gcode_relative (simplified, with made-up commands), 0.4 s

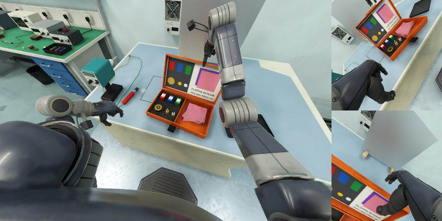R 694 -28 296, 6 -1 -100, 99 -14 6, 75, tips 15 2 124, 24 92 125, 7 92 126, -10 41 66, -21 39 59. L 299 339 142, 0 0 -100, -90 43 0, 33, tips 15 -14 124, 15 -80 126, 7 -44 74, -10 -40 66, -22 -39 59. Base. Camera 101 21 615, 55 16 -82, 28 -96 0

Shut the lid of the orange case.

T1 G91 G1 X12.5 Y-2.0 Z-6.6 A0.0 B0.0 C0.0 S74.9
T2 G91 G1 X0.0 Y0.0 Z0.0 A0.0 B0.0 C0.0 S33.7
